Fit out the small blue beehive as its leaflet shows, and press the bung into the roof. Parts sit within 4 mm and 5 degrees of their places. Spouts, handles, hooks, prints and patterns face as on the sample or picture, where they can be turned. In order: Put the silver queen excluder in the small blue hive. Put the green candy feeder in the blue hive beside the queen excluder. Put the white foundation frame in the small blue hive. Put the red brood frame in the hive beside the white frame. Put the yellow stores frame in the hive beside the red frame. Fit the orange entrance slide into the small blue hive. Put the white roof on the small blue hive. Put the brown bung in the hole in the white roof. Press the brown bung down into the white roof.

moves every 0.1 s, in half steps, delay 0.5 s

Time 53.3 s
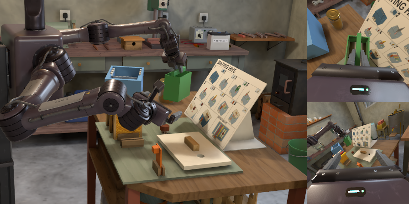C518 R514605567539515591584534458110e411609528 L538622762533575558587500451015e439576733

L420498558500536500500e388500572
L421500557500536500500
L423496558500536500500
L424496560500534500500
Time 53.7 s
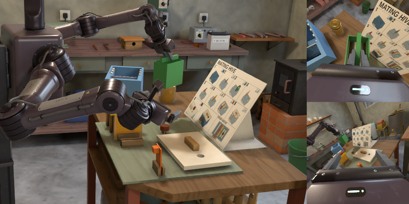C518 R514605568539515591584534458110e411609528 L524613774545575550575500433015e419575757

L424496560501534499500
L423496558501536499500
L420494558501536499500
L421494557501534499500
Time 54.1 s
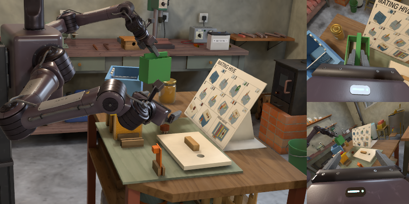C518 R513605567539515591584534458110e411609528 L508613787556574536554500416015e394577770

L426498555500532500500
L437500547500528500500
L448500536501522499500
L460502525503516500500
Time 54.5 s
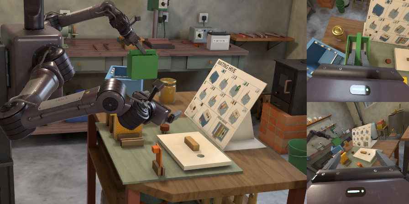C518 R513605568539515591584534458110e411609528 L491613800564574519529499404015e375581774

L471504516501512499500
L483504508
L487504504500504500500
L493502501
